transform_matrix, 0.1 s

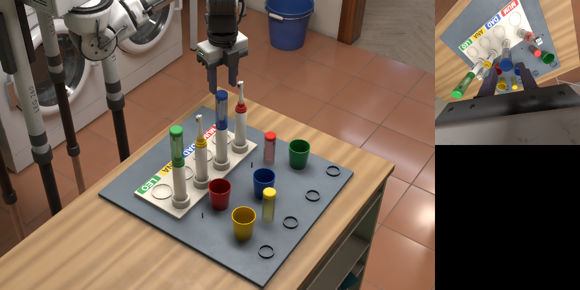R 644 23 286, 1 0 -100, 36 93 0, 44. Base. Camera 1347 -955 1151, -45 61 -66, 81 59 -1
matrix: -0.934 0.356 0.007 0.644 0.356 0.934 -0.001 0.023 -0.007 0.001 -1.000 0.286; gripper: 0.044
base: 0.000 0.000 0.000

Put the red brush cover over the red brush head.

matrix: -0.926 0.377 0.003 0.660 0.377 0.926 -0.002 0.040 -0.003 -0.001 -1.000 0.303
